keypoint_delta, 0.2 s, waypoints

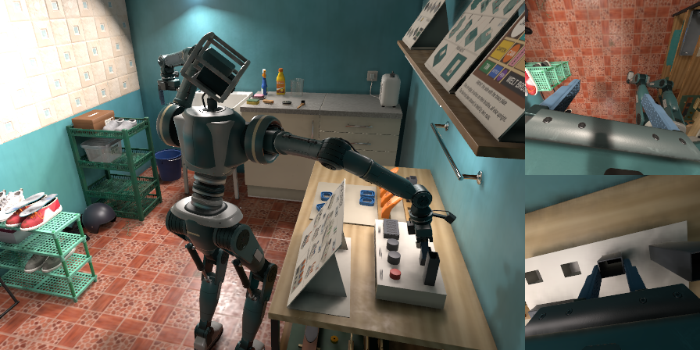R 520 763 994, 22 97 -5, -25 1 -97, 39. L -475 458 1847, 0 100 0, 87 0 -49, 110. Base. Camera 870, -1 43 90, 100 3 0

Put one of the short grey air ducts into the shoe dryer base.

R500504500497500490503500510 L500500500 B500500500
